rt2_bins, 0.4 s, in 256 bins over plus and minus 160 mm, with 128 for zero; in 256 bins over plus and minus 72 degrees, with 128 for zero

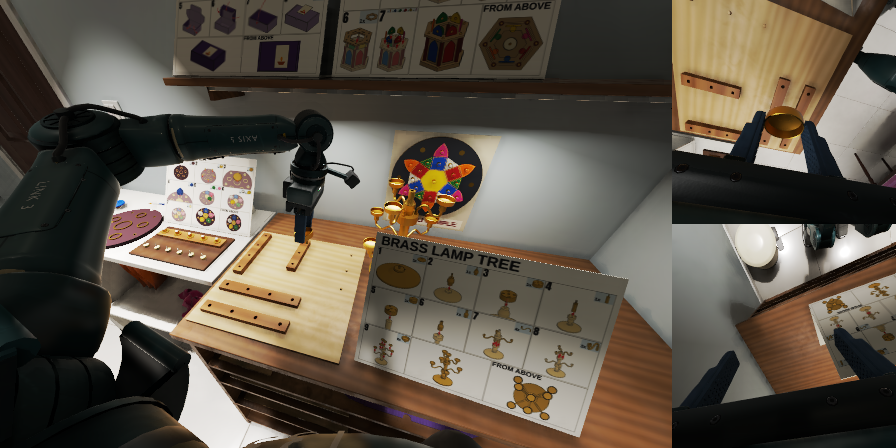R 349 -400 416, -1 0 -100, 0 100 0, 110. L 438 270 258, -10 12 -99, -96 -25 7, 43. Base. Head 25 35. Camera 109 37 555, 74 35 -57, 42 -91 0

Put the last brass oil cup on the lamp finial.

0 128 128 128 128 128 128 0 176 87 183 127 120 80 178 128 128 128 128 128
